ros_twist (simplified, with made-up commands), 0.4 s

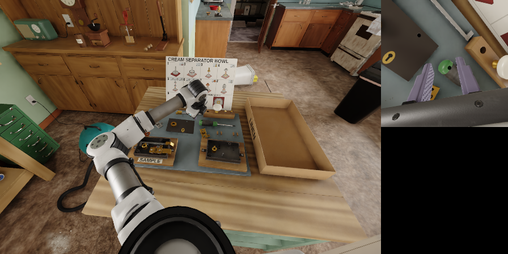R 802 -170 97, 40 -13 -91, 58 -73 36, 36. Base. Camera 248 -17 608, 67 -14 -73, -21 -98 0

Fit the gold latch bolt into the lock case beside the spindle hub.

twist: {linear: {x: 0.168, y: 0.036, z: -0.029}, angular: {x: -0.03, y: 0.76, z: 0.95}}
gripper: {position: 0.036}
cmd_vel: {linear: {x: 0.000, y: 0.000}, angular: {z: 0.000}}
